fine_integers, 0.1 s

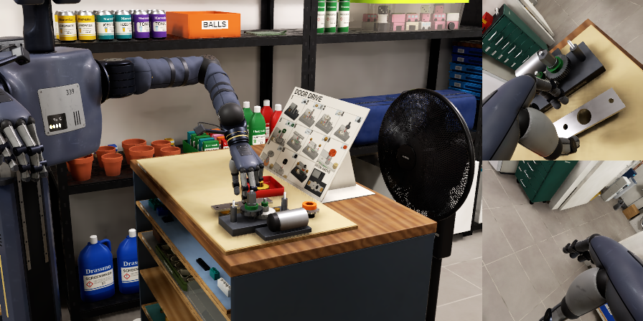R 454 -353 306, 0 0 -100, 100 0 0, 96, tips 15 -12 123, 21 106 124, 4 106 125, -13 107 122, -28 104 102. L 459 296 59, 0 0 -100, -86 50 0, 50, tips 15 -14 124, 24 -79 126, 7 -80 126, -10 -40 66, -21 -39 60. Base. Camera 1283 -882 590, -55 78 -29, 82 58 0
45430,-35324,30588,-22209,-22215,6,9600,1494,-1203,12307,2112,10565,12424,395,10633,12532,-1255,10669,12163,-2816,10436,10223,45856,29561,5936,-15654,27211,-9,5018,1487,-1428,12439,2358,-7911,12579,679,-7980,12566,-994,-3996,6587,-2119,-3883,5963,0,0,0

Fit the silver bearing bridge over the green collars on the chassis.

45423,-35333,30592,-22211,-22217,5,9600,1492,-1200,12307,2112,10562,12425,393,10631,12533,-1256,10666,12164,-2816,10434,10224,45942,29622,4765,-15478,27316,-4,5015,1506,-1398,12472,2355,-7919,12577,675,-7988,12562,-1000,-3994,6560,-2091,-3879,5969,4,-6,-2
